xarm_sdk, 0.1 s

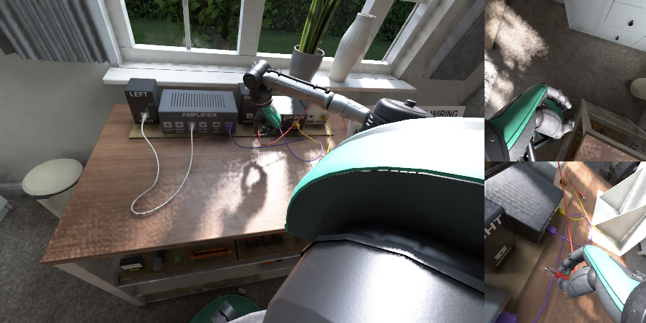R 433 -532 78, 23 14 -96, -64 -72 -26, 9, tips 15 35 124, 24 58 125, 7 59 125, -10 42 58, -22 40 53. L 467 314 221, 32 -58 -75, 26 -70 66, 22, tips 15 -28 125, 24 -65 126, 6 -65 126, -10 -40 66, -21 -39 59. Base. Head -46 40. Camera 130 -61 498, 42 -55 -72, -71 -70 12
right.set_servo_cartesian([433.3, -531.9, 77.9, -165.0, -4.6, -42.8])
right.set_gripper_position(79)
right.move_thumb(15.4, 34.7, 123.7)
right.move_index(23.9, 57.7, 125.2)
right.move_middle(6.6, 59.4, 125.0)
right.move_ring(-10.1, 41.8, 58.2)
right.move_little(-21.7, 40.5, 52.9)
left.set_servo_cartesian([466.5, 314.0, 220.8, 138.6, -4.1, 24.1])
left.set_gripper_position(197)
left.move_thumb(14.9, -28.2, 124.5)
left.move_index(24.0, -65.5, 125.6)
left.move_middle(6.5, -65.5, 125.8)
left.move_ring(-10.2, -40.1, 66.1)
left.move_little(-21.2, -39.4, 59.0)
base.move(0.0, 0.0, 0.0)
head.move(-45.9, 40.1)

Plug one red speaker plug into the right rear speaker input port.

right.set_servo_cartesian([433.4, -531.8, 76.9, -165.1, -4.6, -42.8])
right.set_gripper_position(0)
right.move_thumb(16.4, 39.7, 122.2)
right.move_index(22.9, 54.3, 123.9)
right.move_middle(6.3, 57.3, 123.4)
right.move_ring(-10.2, 41.9, 57.9)
right.move_little(-21.3, 40.4, 52.8)
left.set_servo_cartesian([466.7, 314.0, 219.9, 138.7, -4.0, 24.0])
left.set_gripper_position(200)
left.move_thumb(14.5, -27.3, 124.7)
left.move_index(24.0, -65.9, 125.7)
left.move_middle(6.4, -65.4, 125.7)
left.move_ring(-10.3, -40.4, 65.6)
left.move_little(-21.6, -39.5, 58.7)
base.move(0.3, 0.0, 0.0)
